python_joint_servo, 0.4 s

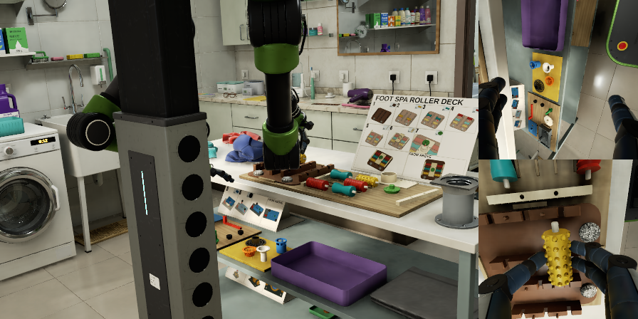R joints -45 18 99 -27 -87 -141, 488 116 94, 0 0 -100, -100 0 0, 28, tips 0 -23 145, 12 22 146, -12 22 146. L joints 0 -54 141 0 -95 0, 200 221 7, 53 0 -85, -85 0 -53, 126, tips 0 75 145, 12 -74 147, -12 -74 147. Torso joints 619. Base. Camera -765 -1074 509, 62 75 -24, 76 -65 -7
right.servo_j([-0.786, 0.321, 1.719, -0.474, -1.515, -2.459])
right.gripper.move(0.028)
right.move_thumb(0.000, -0.023, 0.145)
right.move_index(0.012, 0.022, 0.146)
right.move_middle(-0.012, 0.022, 0.146)
left.servo_j([-0.007, -0.937, 2.460, 0.001, -1.658, 0.005])
left.gripper.move(0.126)
left.move_thumb(0.000, 0.075, 0.145)
left.move_index(0.012, -0.074, 0.147)
left.move_middle(-0.012, -0.074, 0.147)
torso.move(0.619)
base.move(0.000, 0.000, 0.000)

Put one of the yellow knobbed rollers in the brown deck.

right.servo_j([-0.938, 0.525, 1.393, -0.546, -1.473, -2.274])
right.gripper.move(0.013)
right.move_thumb(0.000, -0.007, 0.140)
right.move_index(0.012, 0.009, 0.142)
right.move_middle(-0.012, 0.010, 0.143)
